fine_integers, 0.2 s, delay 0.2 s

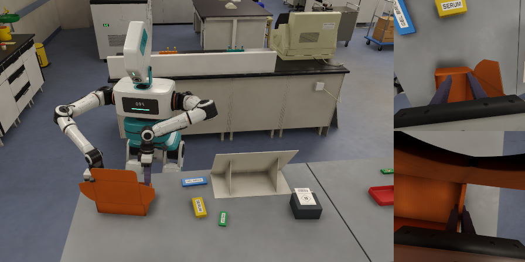R 517 -114 37, 0 0 -100, 7 -100 0, 9. L 501 127 148, 26 0 -97, 95 20 25, 48. Base. Camera 1526 520 1164, -83 -12 -55, -15 99 1
51689,-11439,3681,-31380,-1054,-8,926,50102,12738,14841,18489,22711,2367,4823,0,0,0

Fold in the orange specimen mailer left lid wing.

51686,-11541,3418,-31428,-1098,-4,817,53699,20250,17810,20353,21454,1102,2030,-1,6,3
